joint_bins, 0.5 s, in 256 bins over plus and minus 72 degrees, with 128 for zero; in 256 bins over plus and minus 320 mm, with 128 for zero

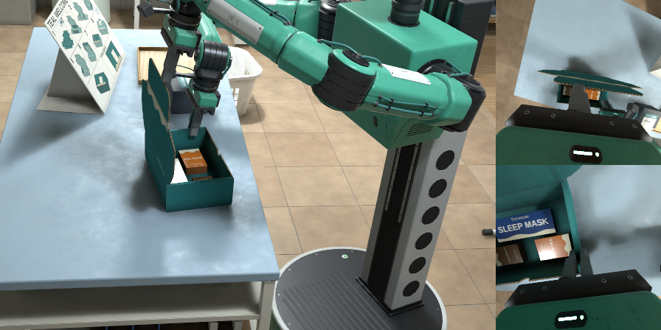R joints 86 42 -85 117 -104 91 -97, 543 -161 73, 20 -2 -98, -16 -99 -1, 9. L joints 110 11 -84 70 94 -96 51, 680 -9 316, 24 -4 -97, -16 -99 0, 0. Torso joints 580. Camera 1211 1299 993, -42 -73 -54, -89 45 8

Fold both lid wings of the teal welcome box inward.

128 128 128 127 128 128 128 15 121 129 124 131 127 132 130 0 128
